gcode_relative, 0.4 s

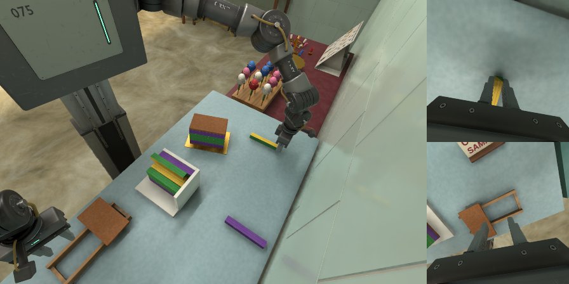R 380 -288 158, 0 0 -100, 0 -100 0, 42. L 549 506 24, 0 0 -100, 25 -97 0, 18. Base. Camera 708 -108 741, -41 45 -79, 69 72 5

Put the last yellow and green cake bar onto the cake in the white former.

T1 G91 G1 X-2.8 Y74.8 Z28.6 A14.2 B-0.2 C0.0 S41.9
T2 G91 G1 X-2.2 Y-29.1 Z74.8 A-3.0 B-0.1 C-1.2 S15.6
